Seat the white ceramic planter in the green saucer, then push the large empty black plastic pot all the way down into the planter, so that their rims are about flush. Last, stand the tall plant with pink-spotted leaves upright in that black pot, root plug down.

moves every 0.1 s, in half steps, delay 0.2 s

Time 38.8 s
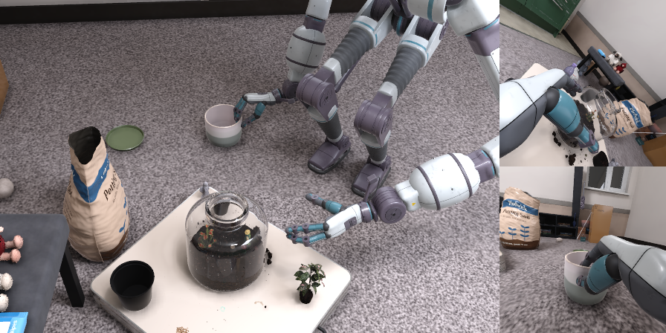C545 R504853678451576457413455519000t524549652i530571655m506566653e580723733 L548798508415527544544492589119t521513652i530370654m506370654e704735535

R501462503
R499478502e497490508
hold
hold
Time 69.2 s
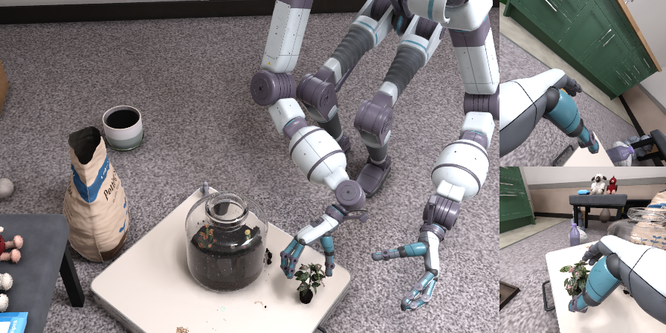C545 R555827479495582443403483483101t522498653i530619655m506619655e528760610 L601788447410527466462492592119t521514652i530370654m506370654e694752589

Rt500502500i499500500m500499500
Ri500501500m500499500
Rt500501500i500499500m500498500
Rt500503500m500495500
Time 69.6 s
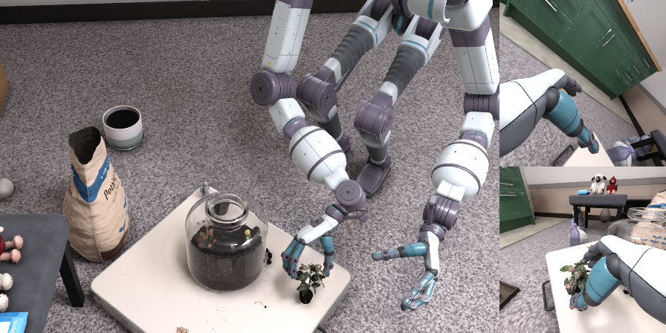C545 R555827479495582443403483483083t522507653i530609655m506610655e528760611 L601788447410527466462492592119t521514652i530370654m506370654e694752589

hold
Rt499500500i500501500m500499500
Rt500504500i500498500m500499500
Rt500501500i500499500
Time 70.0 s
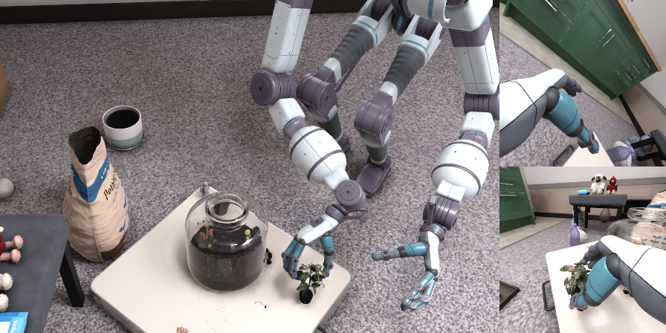C545 R555827479495582443403483483080t522507653i530609655m506607655e528760611 L601788447410527466462492592119t521514652i530370654m506370654e694752589

Ri500500499
Rt500504500i500498500m500498500
Rt500501500i500499500m500498500
Rt500504500i500495500m500495500
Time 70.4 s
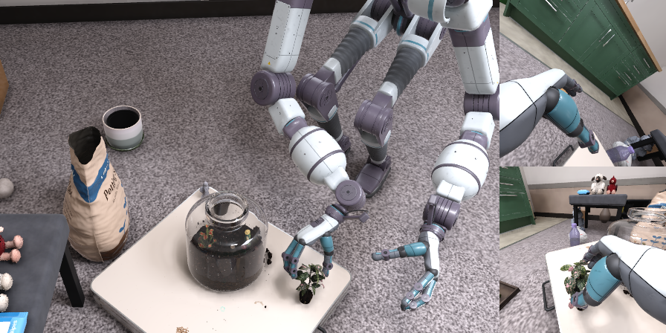C545 R555827479495582443403483483078t522509654i530608655m506607655e528760611 L601788447410527466462492592119t521514652i530370654m506370654e694752589

Rt500503500i500495500m500495500
Ri500495500m500495500
Rt500504500i500495500m500495500
Ri500495500m500495500
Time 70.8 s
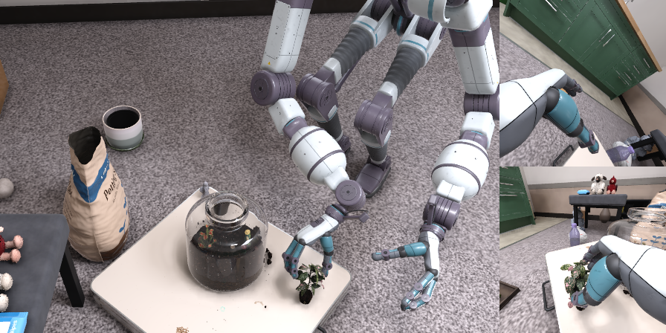C545 R555827479495582443403483483071t522512654i530604655m506602655e528760611 L601788447410527466462492592119t521514652i530370654m506370654e694752589

Rt500504500i500495500m500495500
Rt500499500i500495500m499500500
Rt500502500i500499500m500499500
Rt500506499i500498499m500498499
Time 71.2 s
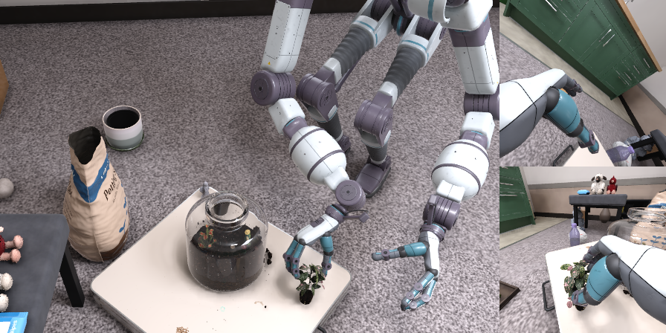C545 R555827479495582443403483483064t522514654i530599655m506598655e528760611 L601788447410527466462492592119t521514652i530370654m506370654e694752589

hold
Rt500507500i500497500m500496499
Rt500505500i500496500m500496500
Rt500504500i500496500m500497500
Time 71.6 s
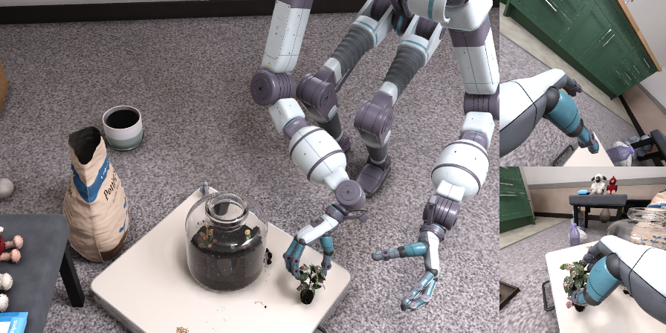C545 R555827479495582443403483483060t522517653i530597654m506597654e528760611 L601788447410527466462492592119t521514652i530370654m506370654e694752589

Rt500504500i500496500m500497500
Ri500496500m500497500
Rt500504500m500496500
Rt500504500i500497500m500496500
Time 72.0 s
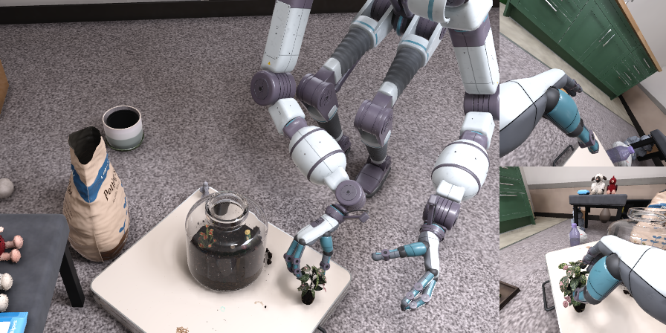C545 R555827479495582443403483483050t522522653i530592654m506593654e528760611 L601788447410527466462492592119t521514652i530370654m506370654e694752589

Rt500505499i500497500
Rt500506499m500496499
Ri500497500
Rm500495499
hold
hold
hold
R500502500
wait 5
R501488498
R501474498
